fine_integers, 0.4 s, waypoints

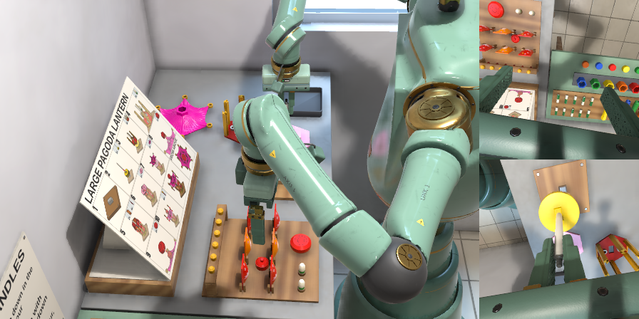R 360 -89 233, -1 -1 -100, 99 15 -1, 11. L 325 384 392, 0 0 -100, 0 100 0, 110. Base. Camera 180 1082 1220, 18 -69 -70, -98 -21 -5
36014,-8913,23329,20444,23819,-247,1077,32468,38440,39220,18,-31406,-22,11000,0,0,0

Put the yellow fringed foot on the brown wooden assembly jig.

37177,-5696,20610,20869,23448,-124,15,32464,38453,39217,32,-31407,-1,11000,4,-40,8
